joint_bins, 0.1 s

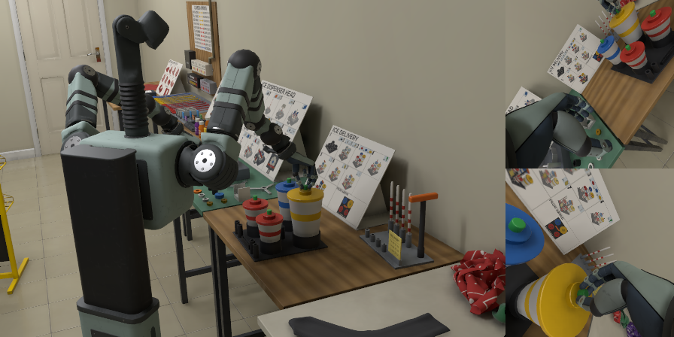R joints 145 2 11 116 45 -10 37, 473 -306 206, -14 -14 -98, 64 -77 1, 8, tips 12 27 104, 20 48 105, 5 49 105, -8 35 50. L joints 139 31 28 105 12 -16 -62, 534 141 228, 2 1 -100, -64 77 -1, 54, tips 13 -6 104, 18 -72 106, 3 -73 105, -10 -73 102. Torso joints 751. Base. Camera -1095 -905 813, 85 42 -31, 43 -90 -5

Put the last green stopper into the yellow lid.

128 128 128 128 128 128 128 0 128 126 129 128 129 129 128 129 129 128 128 128 128 128 128 128 128 128 128 171 128 128 128 128 128 128 128 128 128 128 128 128 128 128 128 128
